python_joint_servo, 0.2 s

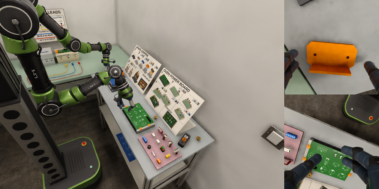R joints 0 -8 120 -34 -90 -125, 433 -283 193, 0 0 -100, -47 88 0, 35, tips 0 -27 145, 12 26 147, -12 26 147. L joints 24 28 48 25 -107 39, 538 373 41, 1 1 -100, -47 -88 -1, 120, tips 0 69 145, 12 -68 147, -12 -68 146. Torso joints 808. Base. Camera 164 -872 847, 41 64 -64, 87 -49 7
right.servo_j([0.001, -0.138, 2.094, -0.600, -1.575, -2.187])
right.gripper.move(0.035)
right.move_thumb(0.000, -0.027, 0.145)
right.move_index(0.012, 0.026, 0.147)
right.move_middle(-0.012, 0.026, 0.147)
left.servo_j([0.412, 0.488, 0.835, 0.430, -1.867, 0.682])
left.gripper.move(0.120)
left.move_thumb(0.000, 0.069, 0.145)
left.move_index(0.012, -0.068, 0.147)
left.move_middle(-0.012, -0.068, 0.146)
torso.move(0.808)
base.move(0.000, 0.000, 0.000)

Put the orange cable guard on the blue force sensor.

left.servo_j([0.411, 0.529, 0.704, 0.420, -1.783, 0.645])
